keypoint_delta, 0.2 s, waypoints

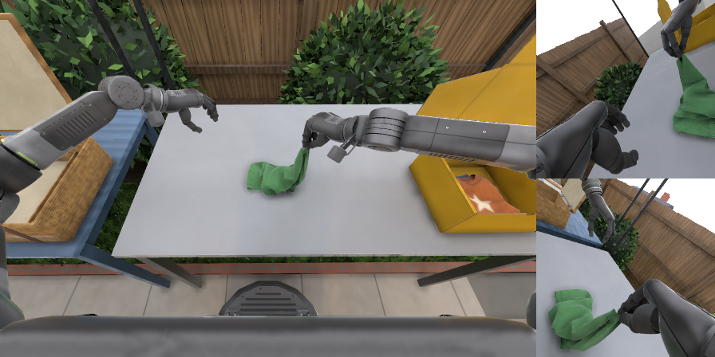R 115 441 421, -18 96 22, -59 -29 75, 0, tips 13 45 124, 21 53 126, 3 52 126, -13 47 122, -28 49 109. L -185 429 499, 22 96 18, -74 29 -61, 42, tips 15 -18 124, 21 -75 126, 4 -75 125, -12 -75 122, -27 -77 110. Base. Head 0 54. Camera 634, 0 82 57, 100 0 0

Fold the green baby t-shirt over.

R528529499502500495502501495t505531483i498480491m502489494r500500500 L521511501488501490493504501t500500500i500500500m500500500r500500500l500500500 B500500500 E500499
